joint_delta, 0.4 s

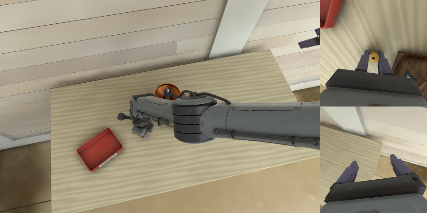R joints -33 -1 -1 138 10 -76 165, 339 -255 265, 49 -2 -87, 8 -100 6, 94. L joints 56 41 -119 42 -35 14 -42, 448 503 19, 0 0 -100, 53 -85 0, 29. Torso joints 642. Base. Camera 165 598 955, 34 -22 -92, -55 -84 0

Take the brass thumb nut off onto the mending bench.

R500498501500499500499500 L490487499477505510499515 B500500500
